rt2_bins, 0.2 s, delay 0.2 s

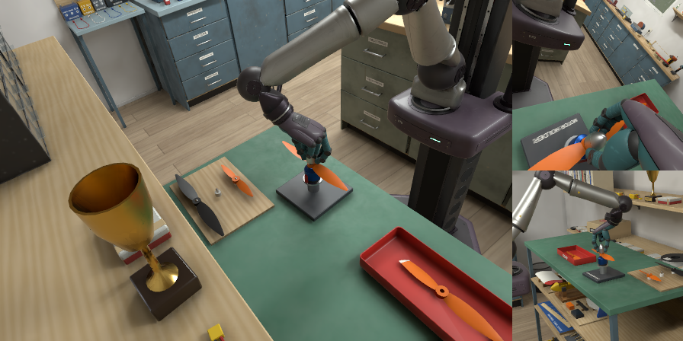R 500 -20 135, -1 0 -100, -60 80 0, 19, tips 15 30 124, 23 64 125, 6 64 125, -10 43 56, -22 42 51. Camera 905 517 711, -31 -68 -67, -83 53 -15

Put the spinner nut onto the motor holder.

0 128 127 127 129 127 107 243 128 128 128 128 128 128 128 128 128 128 128 128 128 128 128
